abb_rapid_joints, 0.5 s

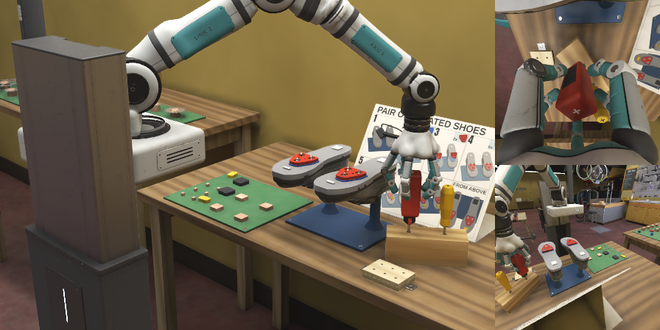R joints 39 51 78 0 51 17, 555 -400 176, -1 0 -100, 56 -83 -1, 62, tips 0 -39 146, 37 -12 147, 23 31 146, -23 31 146, -37 -12 146. Torso joints 763. Base. Camera -800 -1197 809, 66 66 -35, 70 -71 -2
MoveAbsJ [39.0,50.9,78.4,0.0,51.0,16.7], vmax, fine, tool0;
g_MoveTo 61.9;
Set_thumb [0.0,-39.0,146.3];
Set_index [36.9,-11.7,146.6];
Set_middle [22.8,31.4,146.4];
Set_ring [-23.1,31.5,146.2];
Set_little [-37.0,-12.3,146.4];
Set_torso [763.4];
Set_base [0.0,0.0,0.0];

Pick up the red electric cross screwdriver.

MoveAbsJ [38.9,52.3,78.4,0.0,49.5,16.7], vmax, fine, tool0;
g_MoveTo 58.5;
Set_thumb [0.0,-36.0,146.3];
Set_index [33.9,-10.7,146.6];
Set_middle [20.8,29.4,146.4];
Set_ring [-21.1,29.5,146.2];
Set_little [-34.0,-11.3,146.4];
